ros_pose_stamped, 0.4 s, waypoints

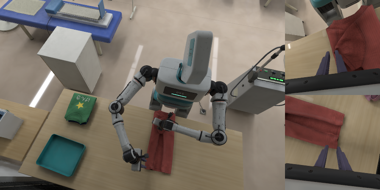R 581 -113 866, 0 38 -92, 98 18 7, 30. L 261 -105 834, -29 -33 -90, 7 93 -36, 20. Base. Camera 680 -133 2100, -45 -9 -89, -25 97 2
right_pose: {position: {x: 0.5811, y: -0.1134, z: 0.8663}, orientation: {x: -0.623, y: -0.757, z: -0.151, w: 0.123}}
right_gripper: {position: 0.0304}
left_pose: {position: {x: 0.2609, y: -0.1049, z: 0.8337}, orientation: {x: -0.063, y: -0.973, z: 0.176, w: 0.136}}
left_gripper: {position: 0.0195}
base: {forward: 0.0000, left: 0.0000, turn_left: 0.000}

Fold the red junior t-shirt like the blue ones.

right_pose: {position: {x: 0.5810, y: -0.1133, z: 0.8664}, orientation: {x: -0.623, y: -0.757, z: -0.150, w: 0.123}}
left_pose: {position: {x: 0.2951, y: -0.0730, z: 0.8778}, orientation: {x: 0.007, y: -0.979, z: 0.179, w: 0.101}}
left_gripper: {position: 0.0225}
base: {forward: -0.0001, left: 0.0000, turn_left: 0.000}
